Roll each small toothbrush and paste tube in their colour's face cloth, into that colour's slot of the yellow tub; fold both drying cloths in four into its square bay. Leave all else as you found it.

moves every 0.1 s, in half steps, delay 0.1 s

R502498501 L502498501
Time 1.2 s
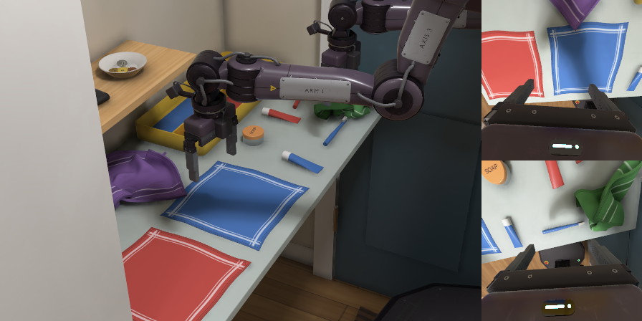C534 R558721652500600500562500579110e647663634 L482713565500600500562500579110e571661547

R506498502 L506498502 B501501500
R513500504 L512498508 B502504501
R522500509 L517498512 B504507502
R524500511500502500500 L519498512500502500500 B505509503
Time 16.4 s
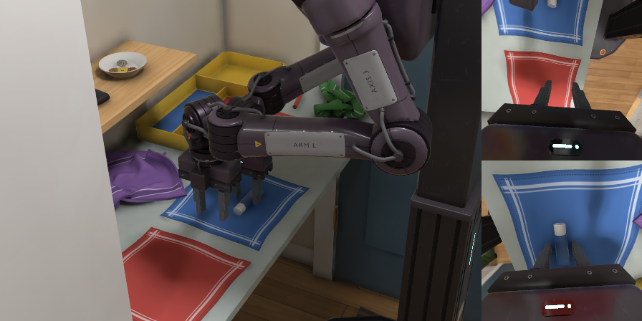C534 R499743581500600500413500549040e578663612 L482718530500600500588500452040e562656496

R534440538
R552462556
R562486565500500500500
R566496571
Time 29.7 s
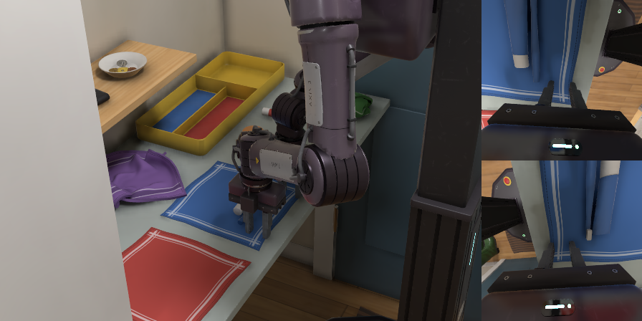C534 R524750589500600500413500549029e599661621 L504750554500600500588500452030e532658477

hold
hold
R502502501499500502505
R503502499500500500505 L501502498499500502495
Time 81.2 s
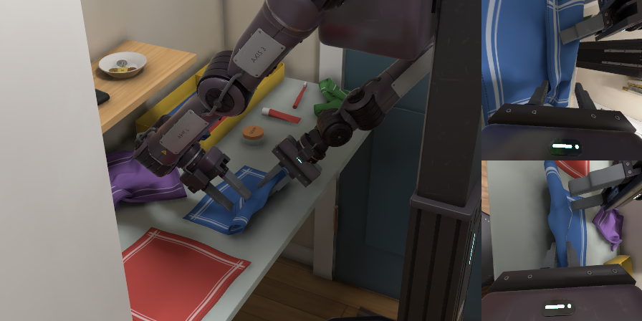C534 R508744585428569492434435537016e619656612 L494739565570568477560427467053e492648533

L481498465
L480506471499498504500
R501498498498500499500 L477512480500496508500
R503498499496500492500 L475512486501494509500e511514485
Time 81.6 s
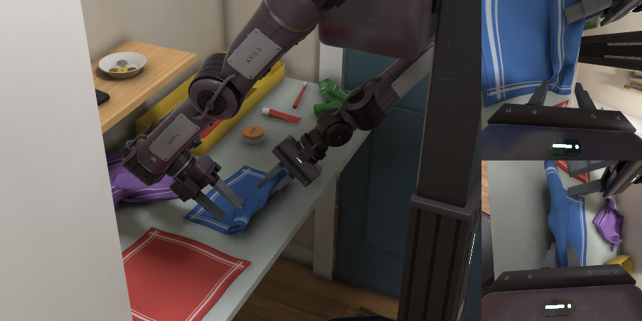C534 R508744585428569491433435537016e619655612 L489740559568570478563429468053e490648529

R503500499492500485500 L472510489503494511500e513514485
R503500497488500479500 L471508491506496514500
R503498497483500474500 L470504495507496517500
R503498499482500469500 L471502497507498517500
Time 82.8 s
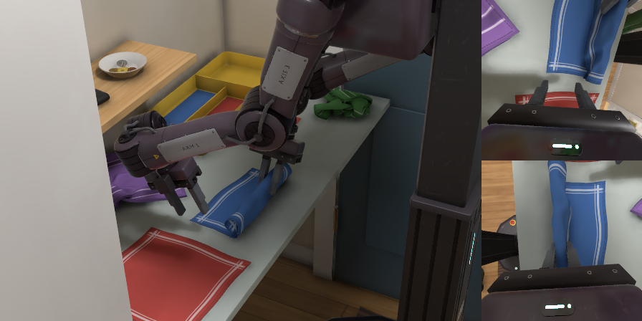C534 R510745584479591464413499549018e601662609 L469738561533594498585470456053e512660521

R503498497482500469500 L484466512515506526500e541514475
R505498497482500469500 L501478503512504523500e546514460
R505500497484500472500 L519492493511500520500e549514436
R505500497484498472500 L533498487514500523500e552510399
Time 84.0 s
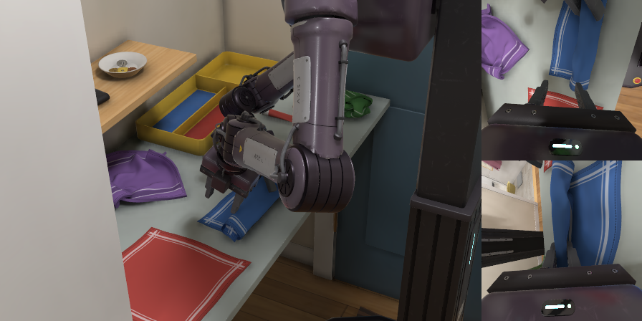C534 R511745583532568434434565536018e553657611 L488731557474591531581538455053e523647459

L554504508515500532500
L555508519515498532500
L554508527514498529500
L546508527512500523500
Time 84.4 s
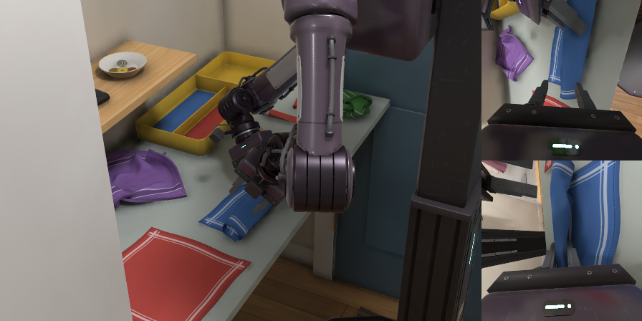C534 R512745583532568434435567536018e552656612 L500732561455579542570560461053e528649461

L533506521507500517500
L520504510505498512500
L510500503
L502500501500500500500
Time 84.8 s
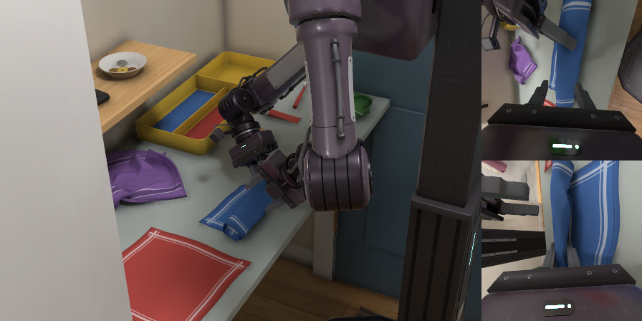C534 R512745583532568434435567536018e552656612 L505733564448573544565567464053e533652464

hold
hold
hold
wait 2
L503498499
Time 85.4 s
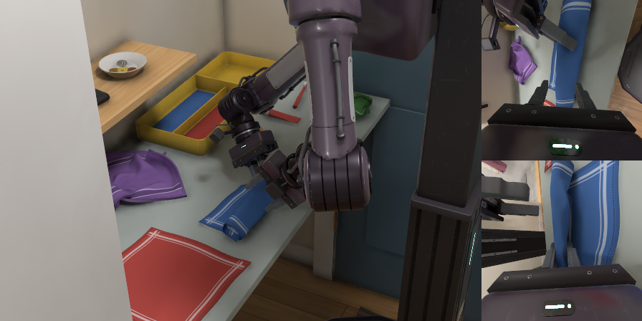C534 R512745583532568434435567536018e552656612 L505733564449573544565567464053e533652465

hold
hold
hold
L502500501
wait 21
L500504506500500500507
L498512514501500503500
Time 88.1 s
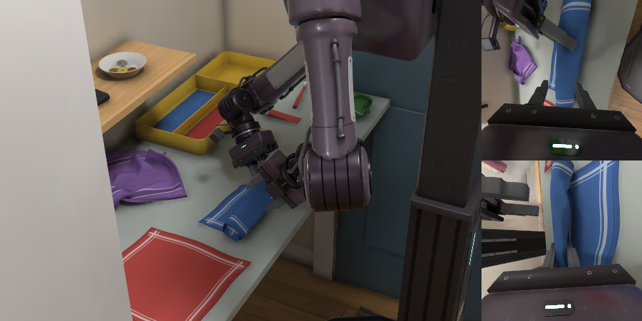C534 R512745583532568434435567536018e552656612 L505734565449573544565567464053e533652465

L496518520
L494520521
L490520520
L486522517
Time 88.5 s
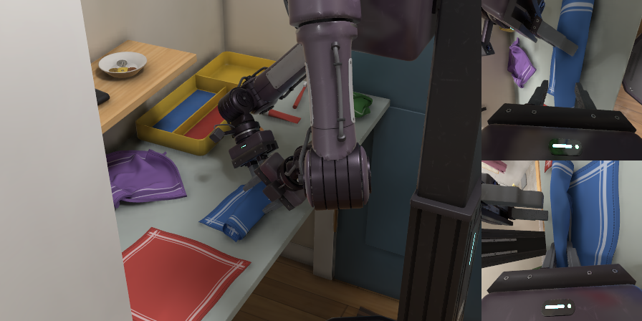C534 R512745583532568434435567536018e552656612 L503738569448573545564568464053e533655470

L487522515
L488518513
L491514510
R503498497498498499500 L492512506
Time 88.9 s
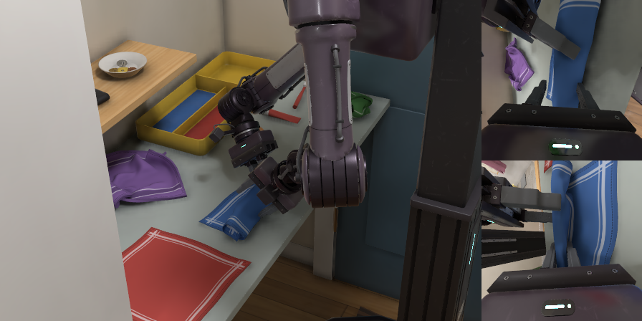C534 R511744583531568434435566537018e552656612 L500742572448573545564568464060e532657474

L494506505501500503500
hold
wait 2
L495500503502500501497
hold
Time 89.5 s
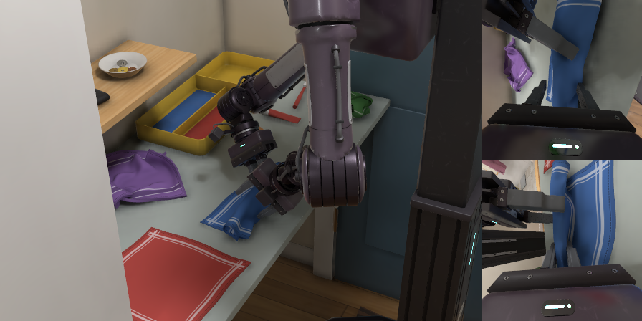C534 R511744583531568434435566537018e552656612 L500743572448573545564568464060e532657474

hold
hold
L497500503501500503497
hold
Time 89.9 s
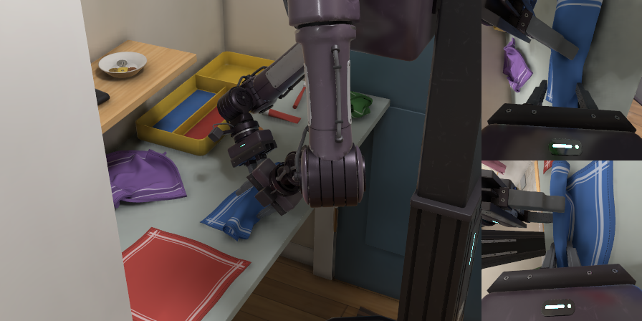C534 R511744583531568434435566537018e552656612 L500743572449573545565567464055e532657474

L497498503501498503497
hold
L495498503501500503497
hold
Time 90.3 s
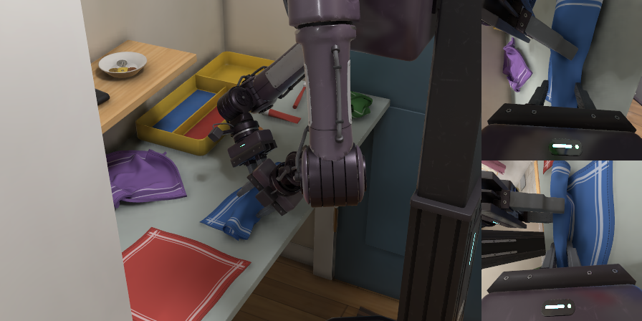C534 R511744584531568434435566538018e552656612 L500743572448573545565567464050e532657474

L495498503501500503497
hold
L495498503501498503497
hold
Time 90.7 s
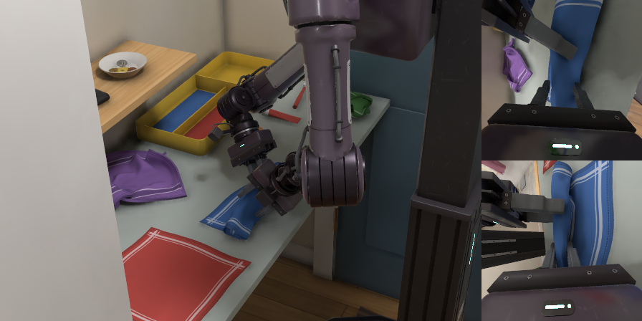C534 R511744584531568434435566538018e552656612 L500743572448573545564568464044e532657474

L497498503501500503497
hold
L497498503502500501497
hold
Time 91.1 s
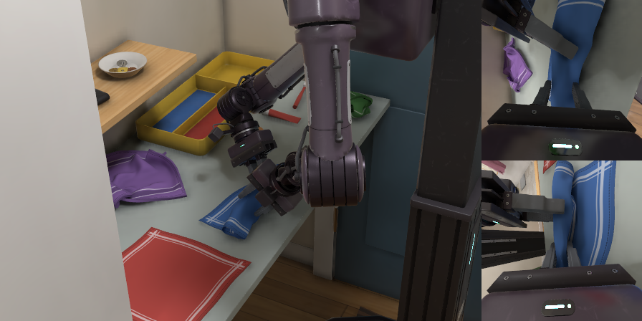C534 R511744584531568434435566537019e552656612 L500744572448573545564568464039e532657474

R508498494498498499507 L497498503501498503497
hold
R509498492496496499500 L497498501501500503497
hold
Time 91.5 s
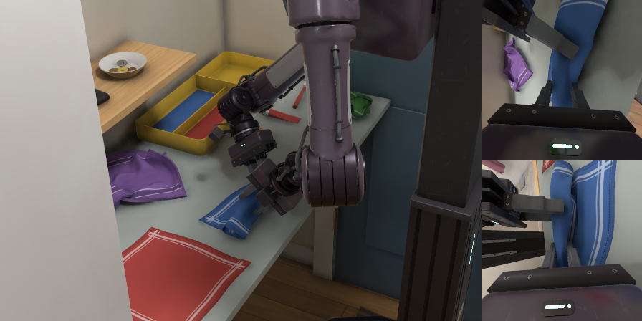C534 R511745584531568434436566538019e552656612 L500743572448573544564568464034e532657474

L497500503502500501497
hold
R506498494 L497500503501498503497
R506498494497498501507
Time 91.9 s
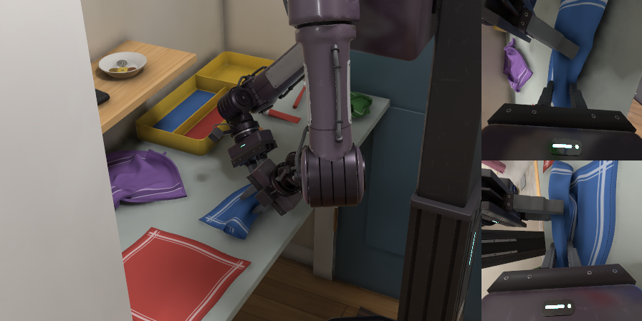C534 R511745584532568434436567538020e552656612 L500743572448573545564568464028e532657474

L497500503502500501497
hold
R506498494496496499507 L497500501499500502497
L497500501
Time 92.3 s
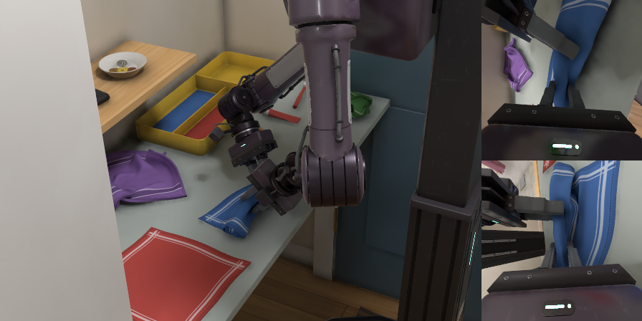C534 R511745584531568434435566538021e552656612 L500743572448573545564568465023e532657474

L497500501501500503497
hold
L499502502500500500497
L499500502
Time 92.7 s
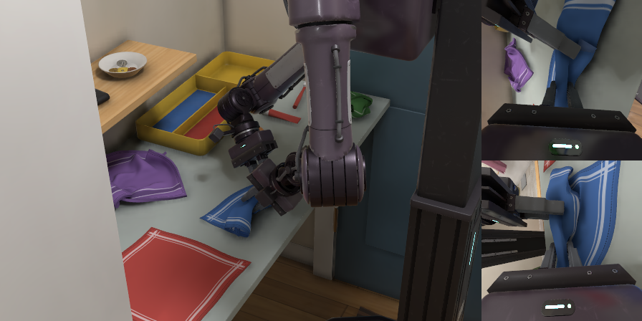C534 R511745583532568434436567537021e551656612 L499743572448572545564568465020e532657474

hold
L499500502502500501497
hold
L502502501
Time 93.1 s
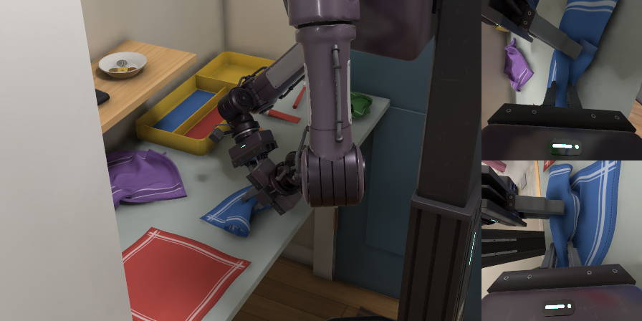C534 R511745583532568434436567537021e552656612 L499743572448572545564568465018e532657474

hold
hold
hold
hold
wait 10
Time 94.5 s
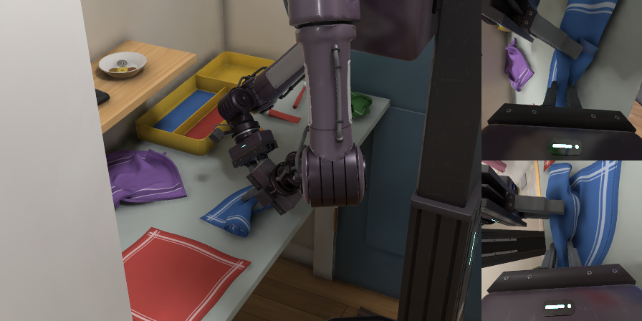C534 R512745583532568434436567537021e551656612 L499743572448572545564568465018e532657474

hold
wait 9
R502498494
hold
hold
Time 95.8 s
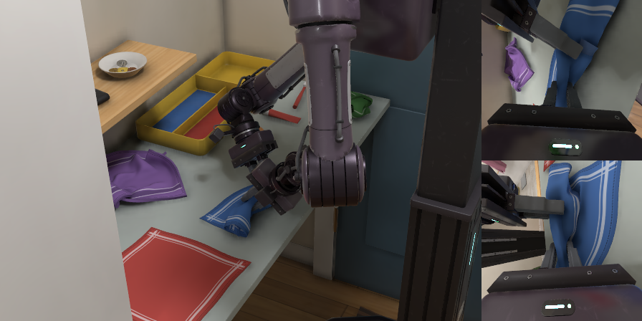C534 R512745583532568434436567537021e551656612 L499743572448572545564568465018e532657474

hold
hold
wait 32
L500502500499500502530
hold
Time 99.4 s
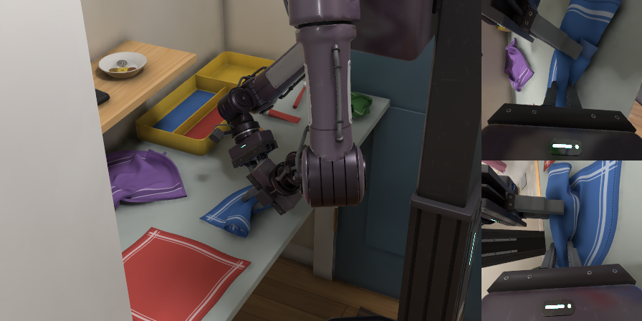C534 R511745584532568434436567537021e551656612 L499743572448572545564568465018e532657474

hold
hold
hold
R502496494497498501507
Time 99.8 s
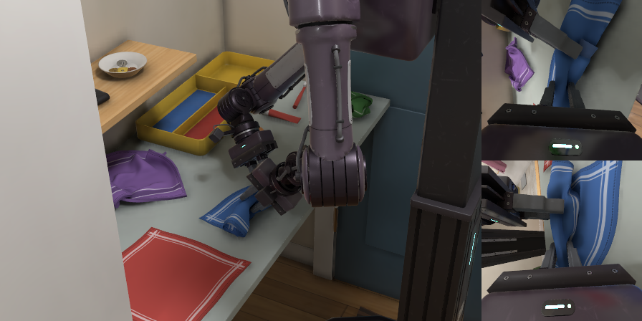C534 R511745583532568434436567537020e551656612 L499743572447572545564569465040e532657474

L499502502
L499500504500500500500
hold
hold
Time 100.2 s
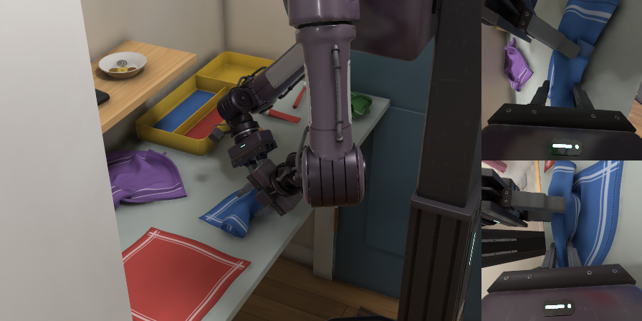C534 R511744583532567434435567536020e551656612 L500743572448573545564568465048e532657474

hold
hold
hold
hold
